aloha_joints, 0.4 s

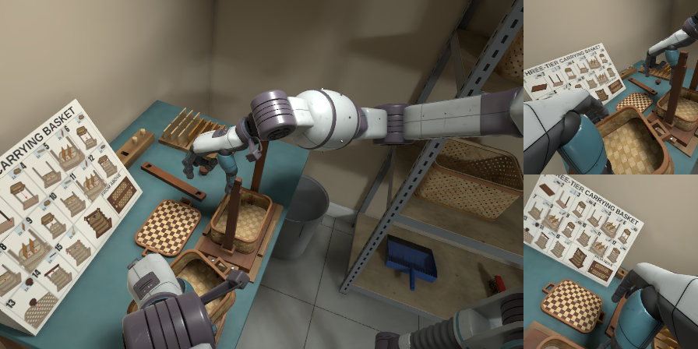R joints 48 35 -43 110 24 -83 50, 700 -136 147, 2 5 -100, 100 -5 2, 58, tips 21 2 153, 22 107 155, 8 55 93. L joints 75 63 -77 112 77 -42 27, 628 182 185, -15 -31 -94, -90 44 0, 119, tips 23 24 147, 30 -117 154, 6 -115 154. Torso joints 542. Base. Camera 487 456 795, 10 -71 -69, -95 -28 15
[1.305, 1.100, -1.339, 1.949, 1.343, -0.735, 0.474, 1.00, 0.023, 0.024, 0.147, 0.030, -0.117, 0.154, 0.006, -0.115, 0.154, 0.843, 0.616, -0.745, 1.924, 0.412, -1.443, 0.881, 0.49, 0.021, 0.002, 0.153, 0.022, 0.107, 0.155, 0.008, 0.055, 0.093, 0.542, 0.000, 0.000, 0.000]

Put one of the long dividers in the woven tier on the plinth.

[1.306, 1.101, -1.338, 1.949, 1.345, -0.735, 0.472, 0.88, 0.021, 0.019, 0.149, 0.030, -0.115, 0.154, 0.006, -0.102, 0.153, 0.881, 0.637, -0.663, 1.739, 0.519, -1.296, 0.824, 0.31, 0.021, 0.016, 0.153, 0.022, 0.090, 0.155, 0.008, 0.055, 0.093, 0.542, 0.000, 0.000, 0.000]
